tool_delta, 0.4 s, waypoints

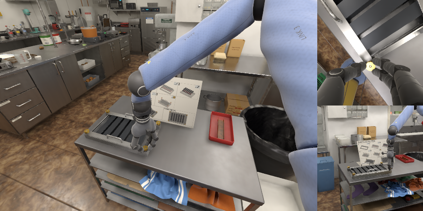R -67 572 442, 0 100 -1, 83 1 56, 14, tips 0 -21 176, 15 15 177, -15 15 178. Head -9 35. Camera 634, 0 58 81, 100 0 0

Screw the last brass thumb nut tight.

R499500500500500591486t500510496i500494498m500492497
